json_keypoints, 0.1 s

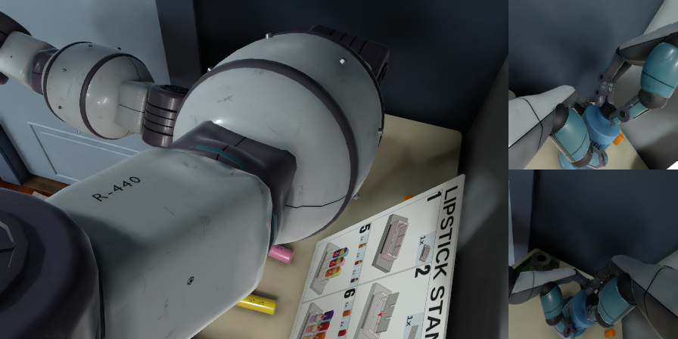R 747 -3 165, -1 0 -100, 54 84 -1, 19, tips 20 37 153, 34 76 154, 8 78 154. L 746 0 90, 69 -51 -52, -60 -80 -1, 73, tips 22 -10 154, 34 -104 155, 9 -104 155. Base. Camera 565 -497 785, 8 57 -82, 99 -13 0
{"right": {"points": [747.8, -2.4, 285.0, 736.5, -19.4, 165.1, 757.6, 13.8, 164.9], "thumb": [20.5, 37.3, 153.0], "index": [34.1, 76.3, 154.3], "middle": [8.1, 77.7, 153.6]}, "left": {"points": [663.5, 61.1, 152.4, 717.9, -37.0, 89.2, 773.8, 37.8, 90.1], "thumb": [22.5, -10.1, 153.5], "index": [34.1, -103.5, 154.7], "middle": [9.4, -104.3, 154.8]}, "base": [0.0, 0.0, 0.000]}

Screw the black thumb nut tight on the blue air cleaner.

{"right": {"points": [746.1, -2.3, 284.9, 736.9, -11.6, 165.0, 753.7, 6.4, 164.8], "thumb": [23.4, 59.9, 145.2], "index": [32.0, 65.0, 150.5], "middle": [7.9, 68.0, 149.7]}, "left": {"points": [663.9, 61.0, 151.8, 722.8, -31.1, 88.6, 769.6, 31.9, 89.3], "thumb": [22.5, -24.6, 152.8], "index": [33.2, -95.9, 153.7], "middle": [8.9, -96.2, 153.3]}}
